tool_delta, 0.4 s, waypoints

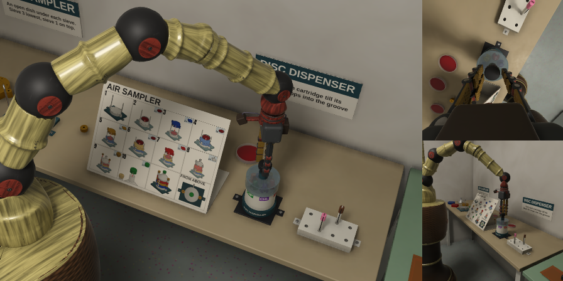R 211 1135 1110, 1 100 0, 2 0 -100, 47. Base. Camera 2105, 3 69 72, 100 -5 0

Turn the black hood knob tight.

R501500501500500389500 B500500500
